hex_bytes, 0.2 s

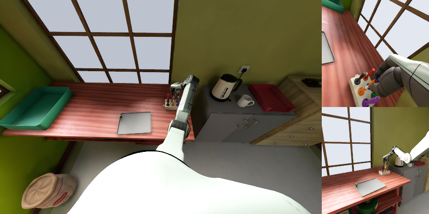R 117 682 657, -4 100 -2, -54 0 84, 1, tips 20 43 148, 22 72 150, 8 54 76, -13 52 67. Camera 1650, 0 79 62, 100 0 0

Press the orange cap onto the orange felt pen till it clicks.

7FD803803800800800FFF800800800800800800800800800800800800
